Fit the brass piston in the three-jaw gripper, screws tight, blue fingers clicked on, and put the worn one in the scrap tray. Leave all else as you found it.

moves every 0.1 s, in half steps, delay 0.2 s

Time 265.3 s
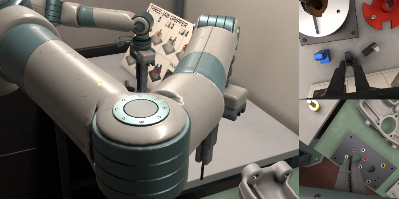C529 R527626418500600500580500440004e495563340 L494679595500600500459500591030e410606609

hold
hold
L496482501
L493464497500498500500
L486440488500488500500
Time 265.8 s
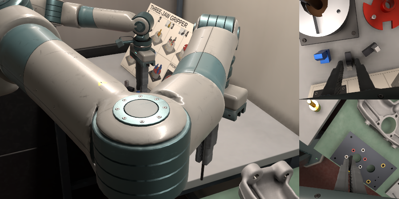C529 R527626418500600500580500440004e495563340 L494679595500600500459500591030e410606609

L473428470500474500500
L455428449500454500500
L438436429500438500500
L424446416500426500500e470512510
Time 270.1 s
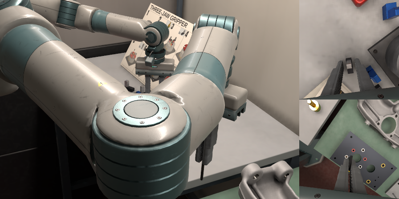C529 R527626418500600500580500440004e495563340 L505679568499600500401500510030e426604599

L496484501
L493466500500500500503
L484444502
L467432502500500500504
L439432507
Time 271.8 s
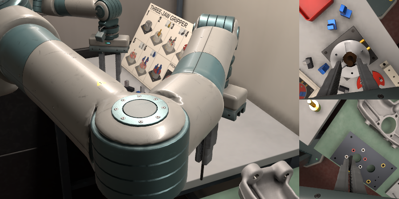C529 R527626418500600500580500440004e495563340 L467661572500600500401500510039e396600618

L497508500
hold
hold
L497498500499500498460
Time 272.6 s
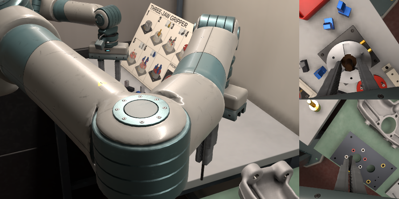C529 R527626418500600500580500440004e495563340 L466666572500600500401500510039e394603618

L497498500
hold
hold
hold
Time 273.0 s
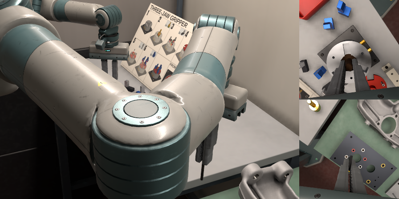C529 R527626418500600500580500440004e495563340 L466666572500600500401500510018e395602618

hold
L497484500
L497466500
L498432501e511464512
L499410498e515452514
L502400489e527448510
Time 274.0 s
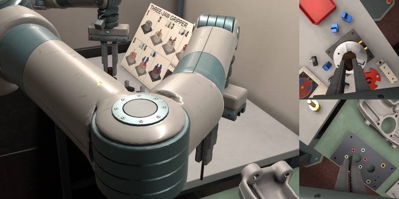C529 R527626418500600500580500440004e495563340 L467648569500600500401500510018e399594620

L532522395e584520449
L533528389
L533530389
L532528388
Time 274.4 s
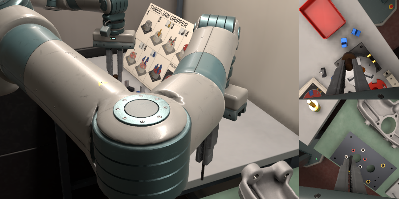C529 R527627418500600500580500440004e495563340 L473650552500600501401500510018e412592614

L533530389
L531528393
L529526404
L522522425
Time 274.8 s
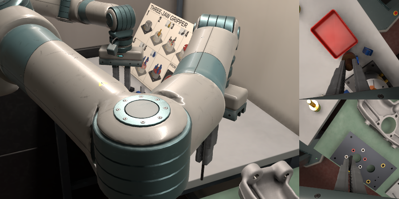C529 R527626418500600500580500440004e495563340 L480657530500600501401500510018e430600597

L514516448
L506506474e517502480
hold
hold
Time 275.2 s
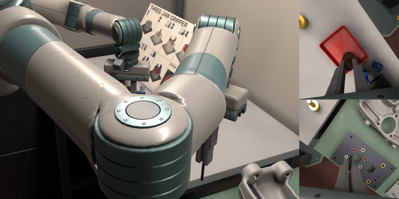C529 R527627418500600500580500440004e495563340 L484661519500600500401500510018e437603589

hold
hold
L497506500
L498520501
L497536502
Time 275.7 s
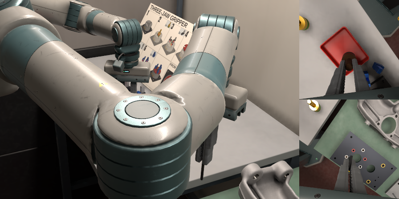C529 R527626418500600500580500440004e495563340 L484661519500600500401500510018e437603589

L498542504
L497536502
L498524501
hold
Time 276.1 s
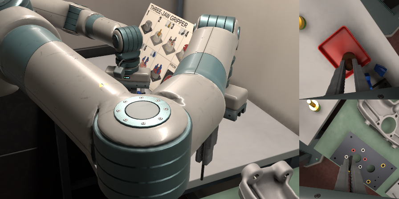C529 R527626418500600500580500440004e495563340 L484668519500600500401500510018e435607588

L496504501500500500522
hold
hold
hold
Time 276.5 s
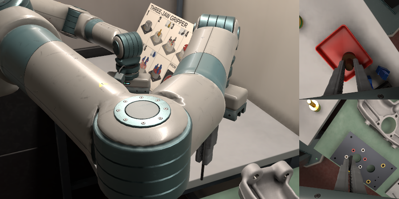C529 R527626418500600500580500440004e495563340 L484670519500600500401500510039e434608588

hold
hold
L497484500
L499466498
L507448490
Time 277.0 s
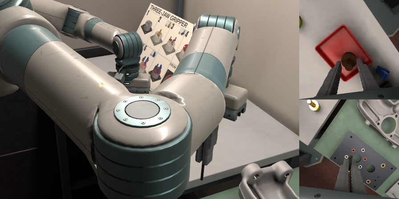C529 R527627418500600500580500440004e495563340 L484670519500600500401500510040e434608588

L518442477
L536454454e549470459
L553474434e561478434
L566492417e565486416
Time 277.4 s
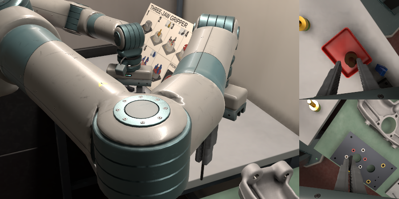C529 R527626418500600500580500440004e495563340 L487661516500600500401500510040e440603585

L573502410e562490405
L576506408
L576506408
L573506410
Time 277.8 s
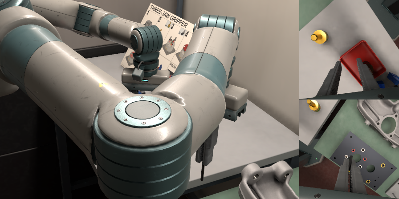C529 R527626418500600500580500440004e495563340 L500661500499600500401499510040e451601569

L568506416
L553506434
L536506454
L518502477499500496500
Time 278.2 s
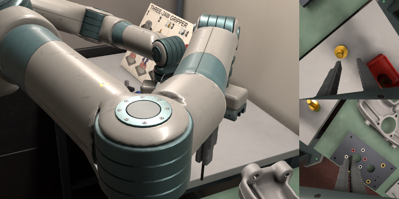C529 R527627418500600500580500440004e495563340 L512662487499600500401499510040e457600554

hold
L500498500
hold
hold
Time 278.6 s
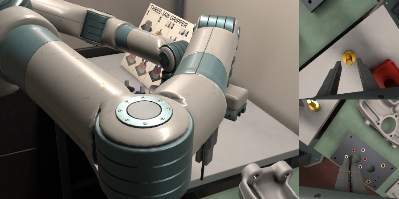C529 R527626419500600500580500440004e495563340 L515663482500600500401500510040e460599547

L497508500
L497520500
L497532500e497510492
L498538501
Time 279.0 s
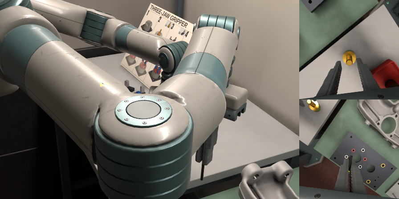C529 R527626418500600500580500440004e495563340 L516665482500600500401500510040e459600547

L497534502
L496524501
hold
L497504500
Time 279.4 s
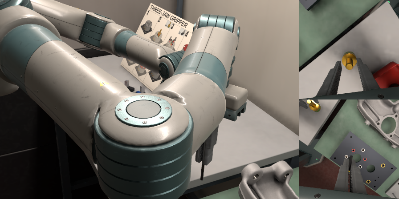C529 R527626418500600500580500440004e495563340 L516670482500600500401500510040e459602546

hold
L498498501500500500460
hold
hold
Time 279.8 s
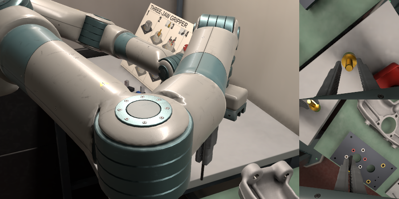C529 R527626418500600500580500440004e495563340 L515672482500600500401500510039e458603546

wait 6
L497496502
hold
hold
L497480500
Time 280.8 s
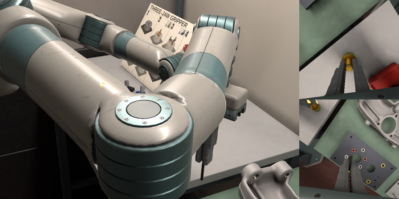C529 R527626418500600500580500440004e495563340 L516672482500600500401500510018e458603546

L496460501
L494432505
L487414517
L477418539e501464549
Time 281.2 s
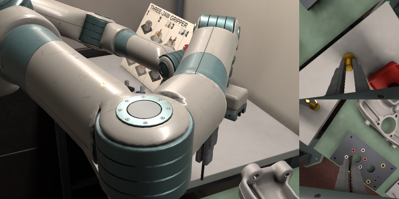C529 R527627418500600500580500440004e495563340 L515666483500600500401500510018e459601547

L463434561e491474569
L449458586e474488590
L443470601e461498603
L437478610e452502607
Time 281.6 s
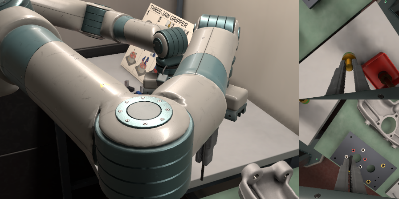C529 R527627418500600500580500440004e495563340 L510655492501600500401501510018e457596559

L435482611e444500607
L435482611e441498602
L435482611e436496599
L435480611e432494597
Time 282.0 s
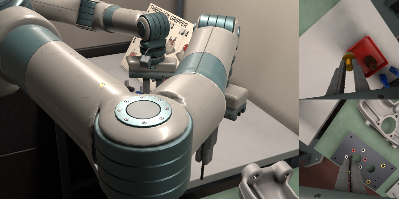C529 R527626419500600500580500440004e495563340 L500652512501600500401501510018e448596579

L435482611e430470601
L437482610e427456600
L437480610e422458594
L435480611e415468587
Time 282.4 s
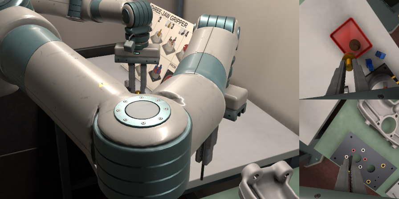C529 R527626418500600500580500440004e495563340 L490649529501600500401501510018e438595592

L435480611e409478579
L435480611e406482571
L437482610e402480566
L439488606e402482559
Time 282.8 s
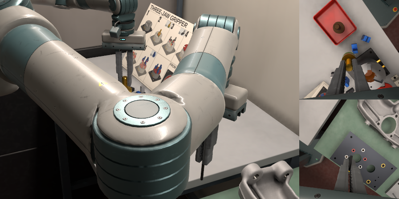C529 R527626418500600500580500440004e495563340 L478646551501600500401501510018e418588612

L445496597e408484550
L456518576
L469536552
L481544529
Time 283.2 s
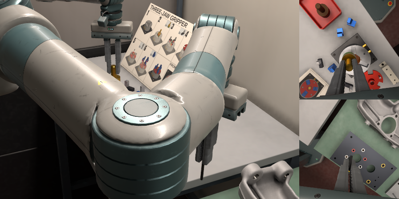C529 R527626419500600500580500440004e495563340 L469646567501600500401501510018e405586620

L491536511
L495520504500500500500
hold
hold
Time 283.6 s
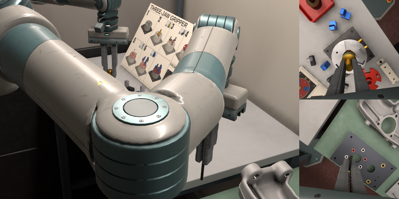C529 R527626418500600500580500440004e495563340 L466654572500600500401500510018e397589622

L497496500
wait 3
L497496500
hold
L496498498
hold
L497496500
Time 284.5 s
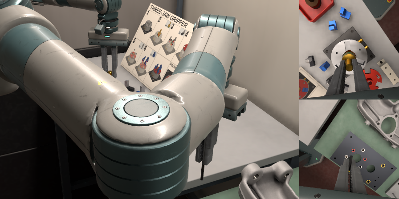C529 R527626418500600500580500440004e495563340 L466654572500600500401500510018e397590622

hold
hold
L497498500
L496502501
L496510501
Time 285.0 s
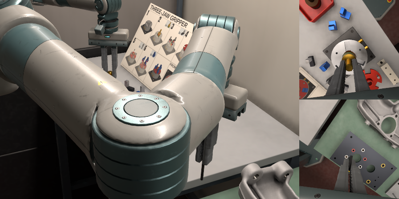C529 R527626418500600500580500440004e495563340 L466654572500600500401500510018e397590622

L497518502
L498530501
L497538500
L497542500
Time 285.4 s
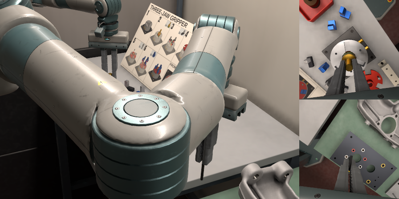C529 R527626418500600500580500440004e495563340 L466658572500600500401500510018e396592621

L497538500
L497528500
L497516500
L497506500
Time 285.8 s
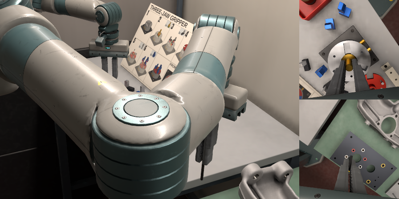C529 R527626418500600500580500440004e495563340 L466665572500600500401500510018e396595620

hold
hold
L497500500500500500522
hold
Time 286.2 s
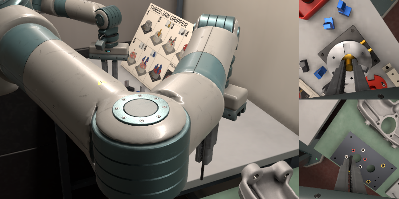C529 R527626418500600500580500440004e495563340 L466667572500600500401500510018e396597620

hold
hold
L496496501
L496484501
L498468501
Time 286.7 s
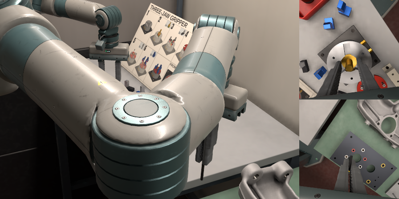C529 R527626418500600500580500440004e495563340 L466667572500600500401500510040e396597620

L504448499500500500497e515470507
L516440498500500500496e524464505
L538454495
L562478494500500500497
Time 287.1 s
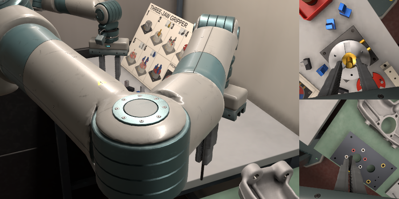C529 R527626418500600500580500440004e495563340 L467661572500600500401500510036e396594620

L586508492
L599528490
L606540490
L606544490
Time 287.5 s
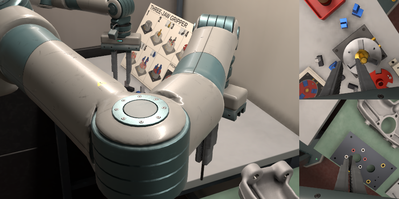C529 R527626418500600500580500440004e495563340 L481659570500600500401500510033e409592616

L599546490
L587546491500502497497
L562540494
L539530496
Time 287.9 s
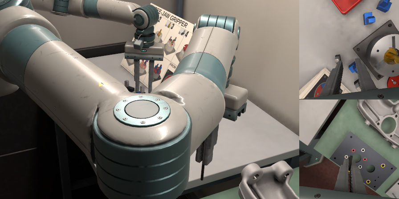C529 R527627418500600500580500440004e495563340 L500667568499600500401499510030e423596606

L517518500e517502485
hold
hold
hold
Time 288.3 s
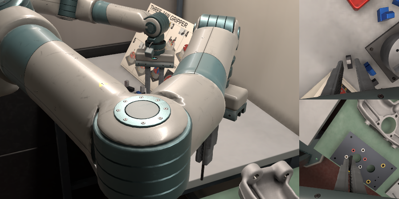C529 R527626418500600500580500440004e495563340 L505671568500600500401500511030e427597602

L497508500
L497518500
L497528500
L497532500
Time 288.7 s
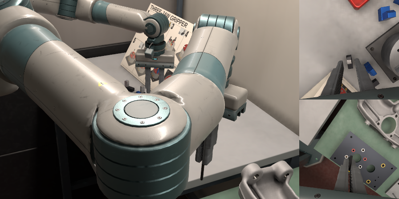C529 R527626418500600500580500440004e495563340 L505673568500600500401500511030e427597602

L496530501
L496522501500498500500
hold
hold
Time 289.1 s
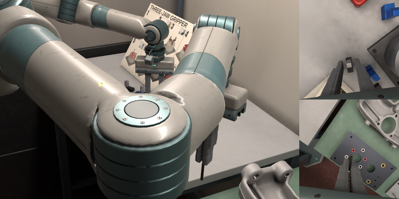C529 R527626418500600500580500440004e495563340 L505678568500600500401500511030e426600601

hold
L498498501500500500470
hold
hold
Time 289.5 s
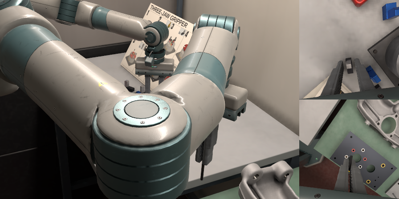C529 R527626418500600500580500440004e495563340 L505679568500600500400500510012e427601600

L497498500
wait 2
L497484500
L494466499
L484440499
L468424496
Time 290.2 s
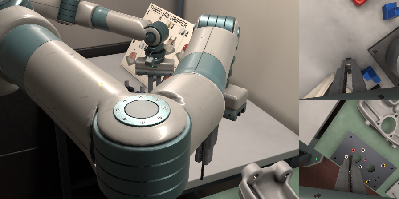C529 R527626418500600500580500440004e495563340 L505678568500600500400500510011e427600601

L445416493e471464538
L425418488e459464545
L409424487498500501500e453466547
L401428486
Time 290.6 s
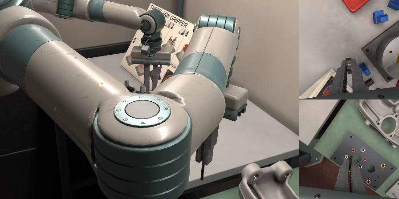C529 R527626418500600500580500440004e495563340 L499665567501600500400501510011e421594607

L397430484497500502500
L397430484
L401436486
L407452488
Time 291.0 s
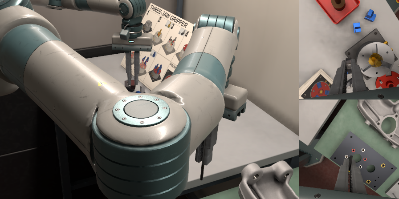C529 R527626418500600500580500440004e495563340 L482652564501600499401501510011e411589615

L427488489497500502500
L447528492
L471564494
L487582499
